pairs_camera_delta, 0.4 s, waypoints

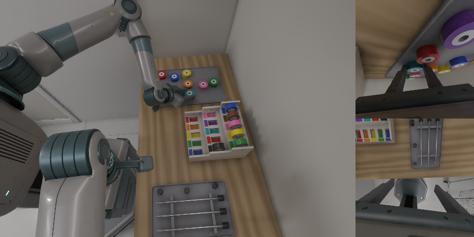R -134 177 473, 3 48 88, -11 87 -47, 128. L 58 -127 904, 59 -14 79, -66 -65 38, 49. Base. Camera 1556, -3 -48 -88

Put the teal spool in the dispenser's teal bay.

R: position x=+0 y=+0 z=+0 rotation rx=+0.1 ry=+0.1 rz=+0.0 | L: position x=+21 y=+3 z=-100 rotation rx=-23.2 ry=-12.8 rz=-4.6 grip=-3
